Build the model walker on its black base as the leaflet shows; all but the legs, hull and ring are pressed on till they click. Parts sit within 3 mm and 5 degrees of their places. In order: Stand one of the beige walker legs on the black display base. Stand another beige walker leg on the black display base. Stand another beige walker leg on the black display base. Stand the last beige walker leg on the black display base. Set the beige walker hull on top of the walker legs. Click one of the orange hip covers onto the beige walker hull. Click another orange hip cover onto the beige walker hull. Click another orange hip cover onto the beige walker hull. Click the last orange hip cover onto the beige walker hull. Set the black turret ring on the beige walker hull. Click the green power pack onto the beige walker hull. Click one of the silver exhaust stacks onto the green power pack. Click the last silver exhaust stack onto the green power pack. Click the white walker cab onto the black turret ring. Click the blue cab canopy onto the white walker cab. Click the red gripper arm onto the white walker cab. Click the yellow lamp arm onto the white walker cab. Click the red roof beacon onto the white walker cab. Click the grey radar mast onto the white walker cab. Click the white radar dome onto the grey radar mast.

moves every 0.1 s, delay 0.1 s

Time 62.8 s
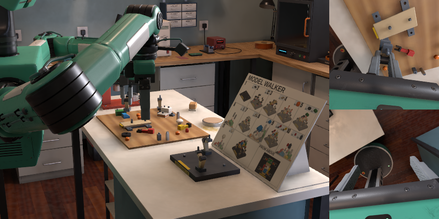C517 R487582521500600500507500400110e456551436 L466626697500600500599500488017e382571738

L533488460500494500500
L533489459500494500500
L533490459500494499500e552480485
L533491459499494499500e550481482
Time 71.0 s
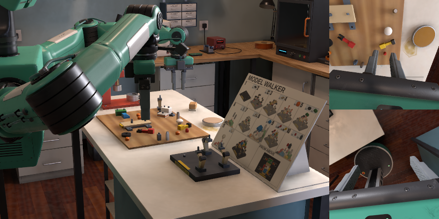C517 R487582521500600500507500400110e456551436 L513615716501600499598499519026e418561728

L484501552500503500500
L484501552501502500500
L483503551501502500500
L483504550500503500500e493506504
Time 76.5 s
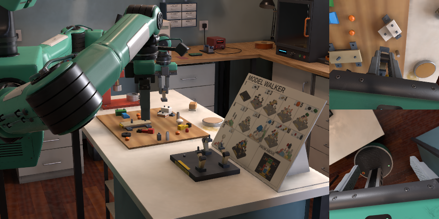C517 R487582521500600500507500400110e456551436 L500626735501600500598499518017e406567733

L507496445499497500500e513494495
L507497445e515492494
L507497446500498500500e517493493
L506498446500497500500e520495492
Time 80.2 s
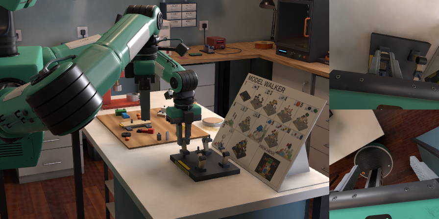C517 R487582520500600500507500400110e456551436 L516642623500600499593500538017e460563694

L498504500
L498504500
L499504501
L499504501
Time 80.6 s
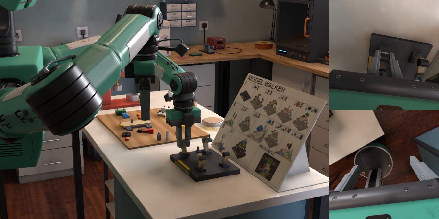C517 R487582520500600500507500400110e456551436 L516644623500600500592500538017e460565694

L499504501
L499503500
hold
hold
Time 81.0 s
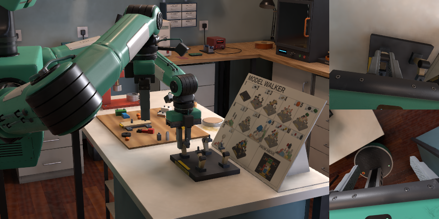C517 R487582520500600500507500400110e456551436 L516645623500600500592500538017e460565694

hold
L499499501
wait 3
L499499500500500500510
L499499500500500500509
hold
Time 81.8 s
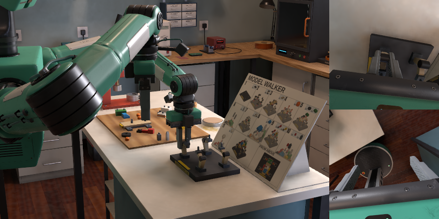C517 R487582520500600500507500400110e456551436 L516645623500600499592500538027e460565694

hold
L499496501
L499488501
L496479504500501499500
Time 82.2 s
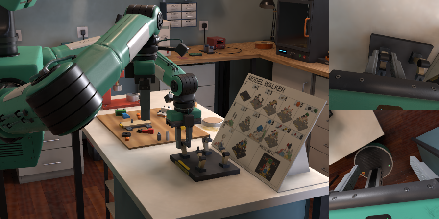C517 R487582520500600500507500400110e456551436 L516643623500600499592500538026e460564694

L491473513500504500500
L487473524500508500500
L484480532500512500500e477491525
L481487534500517500500e475495527
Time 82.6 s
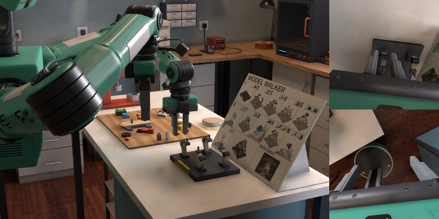C517 R487582520500600501507500400110e456551436 L511633631501600500596499528026e452560702

L481491535500519500500e474499527
L481494536500519500500e473501526
L481496536500518500500
L481496536500518500500
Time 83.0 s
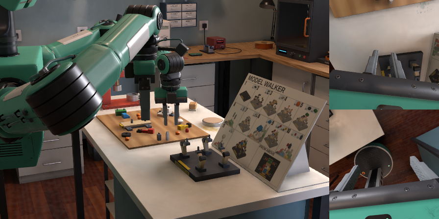C517 R487582520500600500507500400110e456551436 L504630647501600499600499500026e440560714

L481497535500519500500
L480498535500519500500
L480499536501518501500e470503519
L481499536501518500500
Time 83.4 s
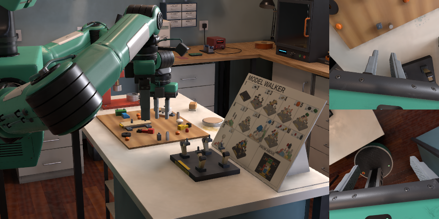C517 R487582521500600500507500400110e456551436 L496630662501600499596499473026e426562724

L481500535500519500500
L481501535500519500500
L481501536500518500500
L481501535500518500500
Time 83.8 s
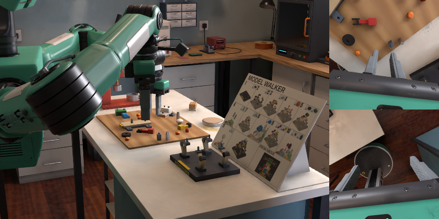C517 R487582521500600500507500400110e456551436 L488630677501600499585499447026e412566731

L481502535500519500500e469505510
L482503535501519500500
L482504535501518500500
L481505535500518500500
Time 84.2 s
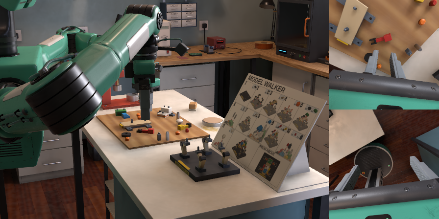C517 R487582521500600500507500400110e456551436 L480632693500600500567499426026e398569736

L481506535500519500500
L482508534500518500500
L483510532501516500500
L485512527501512500500
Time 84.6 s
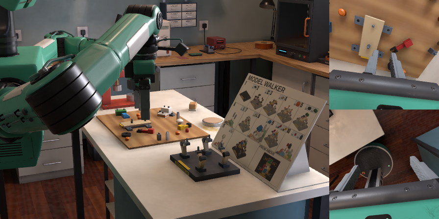C517 R487582521500600500507500400110e456551436 L473635708500600499546499411026e385574738

L489514520500507500500
L492514512500503500500
L496512505
L499509501
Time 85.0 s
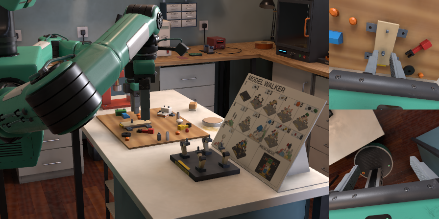C517 R487582521500600500507500400110e456551436 L469641714500600500540500408026e380577738

hold
hold
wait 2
L499499499
L499499498
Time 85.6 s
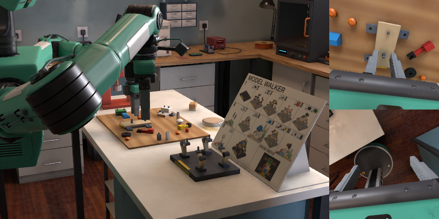C517 R487582521500600500507500400110e456551436 L470643714500600500540500408026e380577738

hold
hold
hold
L500504499500500500538
L500509499
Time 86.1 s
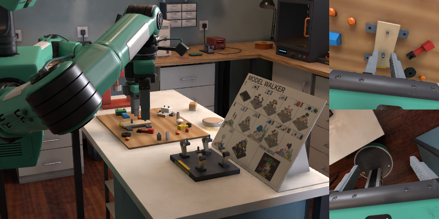C517 R487582521500600500507500400110e456551436 L470643713500600500540500408026e380577738

L500515499
L499518500e506499499
L499518500
L499514500
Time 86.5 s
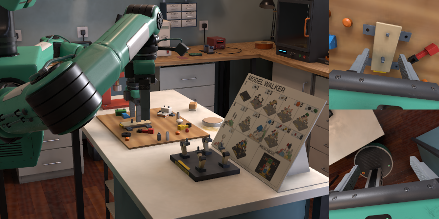C517 R487582521500600500507500400110e456551436 L470650713500600500540500408064e382577738

L499511499
L499506499
L499502499
hold
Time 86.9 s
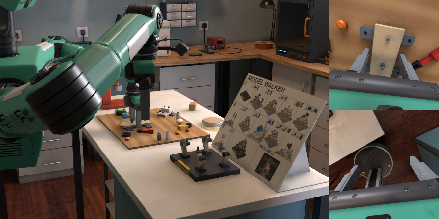C517 R487582521500600500507500400110e456551436 L470654713500600500540500408064e382578738

hold
L499499500500500500460
L499499500500500500460
L499499499500500500460
L499499499500500500490
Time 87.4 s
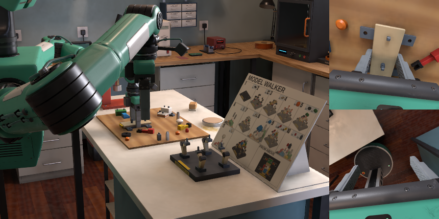C517 R487582521500600500507500400110e456551436 L470654713500600500540500408051e382578738

L500494499500500500490
L500483498500500500490
L503472493
L507464487
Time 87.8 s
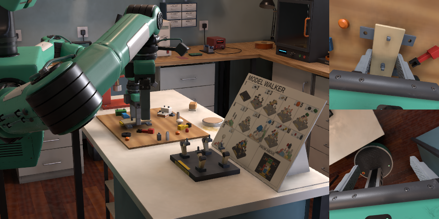C517 R487582521500600500507500400110e456551436 L470648712500600500540500408051e382577738

L513462478
L519464468
L523468461500501500500e538481494
L525474457
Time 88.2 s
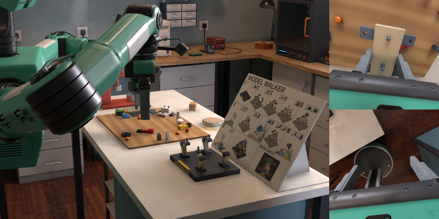C517 R487582521500600500507500400110e456551436 L478633700500600500539500408051e393572737

L526478456
L526483455
L527485454e547484483
L527488453e547484480
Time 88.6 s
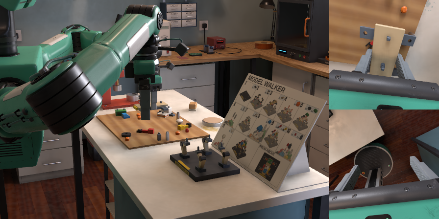C517 R487582521500600500507500400110e456550436 L490626680500600500539500408051e412565731

L527489453e547487477
L528491453500501500500e547490474
L528493453e547492471
L528495453e545494469
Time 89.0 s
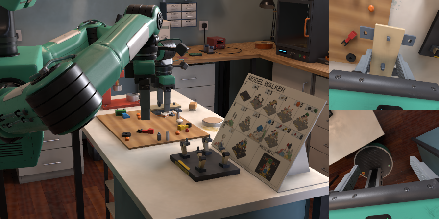C517 R487582521500600500507500400110e456551436 L502622660499600500538500408051e432560720

L528497453e542493467
L528498453e541495464
L528499453e539497462
L527501453
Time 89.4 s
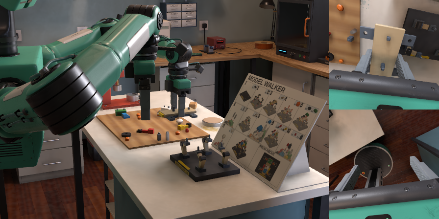C517 R487582521500600500507500400110e456550436 L514621639499600500538500408051e449557705

L527503454
L526504456
L524506460e528505460
L521508465500501499500e523505463
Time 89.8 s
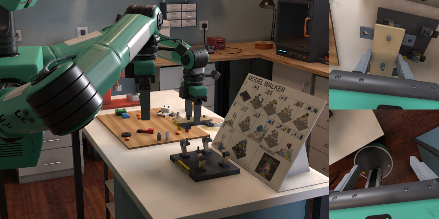C517 R487582520500600500507500400110e456550436 L526624620499600500538500408051e462559688

L516509473e517507471
L511511481e512510480
L506511489e508508487
L503510495
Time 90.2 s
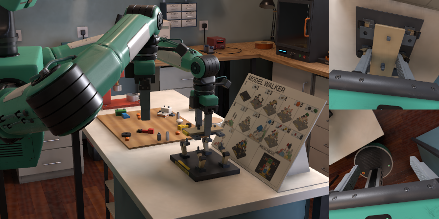C517 R487582520500600500507500400110e456550436 L532629611500600500538500407051e468562678

L501507499
L499505501
L499503501
hold
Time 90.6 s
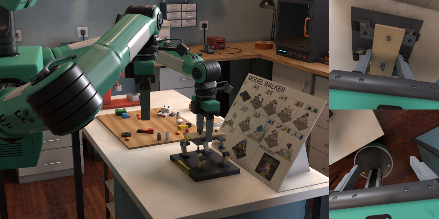C517 R487582520500600500507500400110e456550436 L532631610500600500538500407051e469563678

hold
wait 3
L498499502
hold
hold
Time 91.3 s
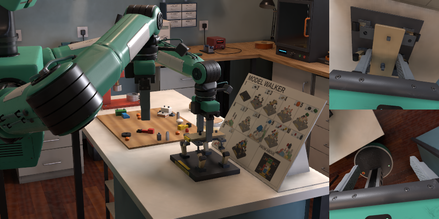C517 R487582520500600500507500400110e456550436 L532631610500600500538500407051e468563678

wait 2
L498500501
L498502501
L499504501
L499504500
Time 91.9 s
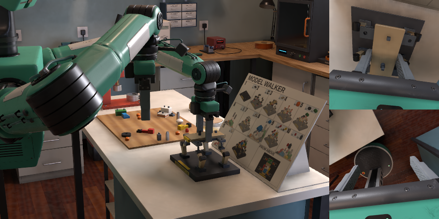C517 R487582520500600500507500400110e456550436 L532632611500600500538500407051e469564678

L499504500
L499504501
L499504501
L499504501
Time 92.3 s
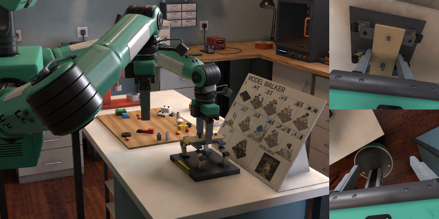C517 R487582520500600500507500400110e456550436 L532635611500600500537500407051e469565678

L499505501
L499505501
hold
hold
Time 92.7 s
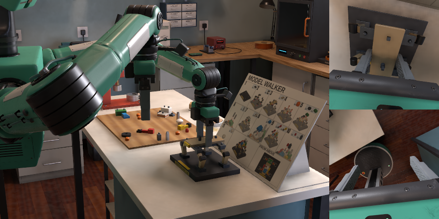C517 R487582520500600500507500400110e456550436 L532637611500600500537500407051e469566678

L498501501500500500510
L498501501500500500509
hold
L499499500
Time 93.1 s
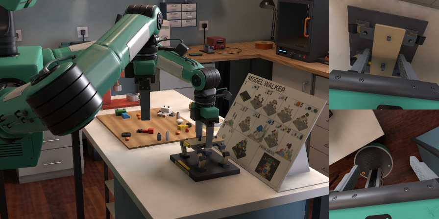C517 R487582520500600500507500400110e456551436 L532637611500600500538500407061e469567678

L499497500
L498488502
L497479505e497488502
L495472514500498500500
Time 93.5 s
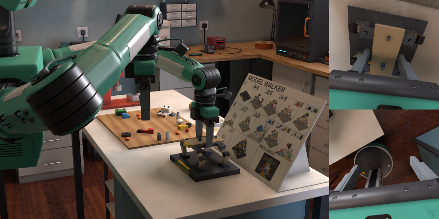C517 R487582520500600500507500400110e456550436 L532634611500600500538500407060e468564679

L493470524500495500500
L490475537500492500500
L487481546500489500500e479490532
L486489551500487500500e476494535
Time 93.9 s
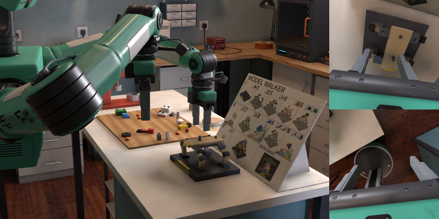C517 R487582520500600501507501400110e456551436 L529623623500600500546500411060e461558690

L485495552500487500500e475497534
L485501552500488501500e474501533
L485504552500487501500e474504531
L486508551500487500500e474506529
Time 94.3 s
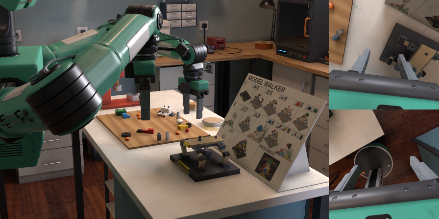C517 R487582520500600501507500400110e456551436 L523622645500600500562500421060e449558705

L486511550500487500500e474508527
L486514549500488500500e476510524
L486518548500488500500e476510522
L487521545501488500500
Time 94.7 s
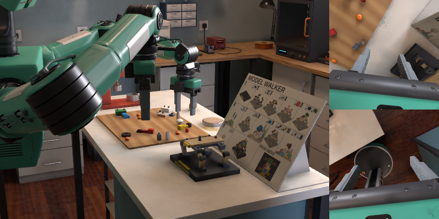C517 R487582521500600500507500400110e456551436 L518628666500600499575499434060e437562717

L489523541501489500500
L491524532500492500500
L492525525500495500500
L495523516500497500500
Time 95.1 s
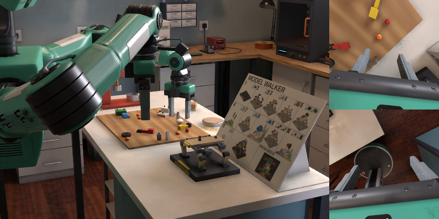C517 R487582521500600500507500400110e456551436 L513638682500600499584500446060e430567723

L497521508
L498516503e503505499
L499511501
L499505500
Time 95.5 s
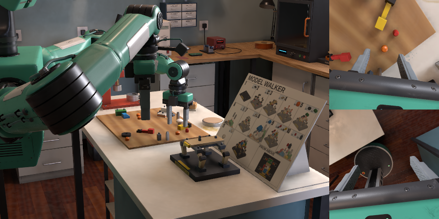C517 R487582521500600500507500400110e456550436 L513646686500600499585500447060e430570723

hold
hold
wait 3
L500499499
hold
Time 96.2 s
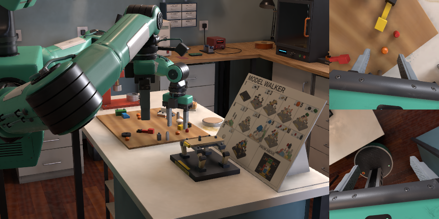C517 R487582521500600500507500400110e456550436 L513648686500600500585500447060e430570723

hold
hold
L499503499500500500469
L499508499
L499512500
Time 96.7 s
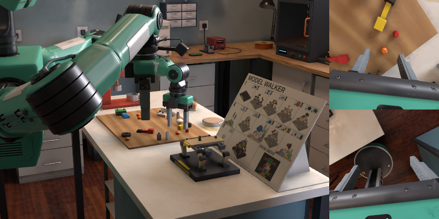C517 R487582521500600500507500400110e456550436 L513649685500600499585500447041e430571723

L499513500
L499510500
L499506500
hold
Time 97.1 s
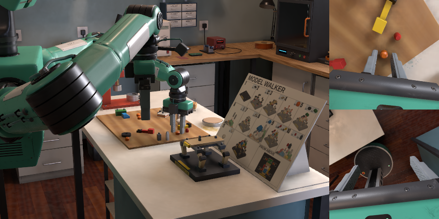C517 R487582521500600500507500400110e456550436 L513654686500600500585500447029e431573723

hold
hold
L499499500500500500471
hold
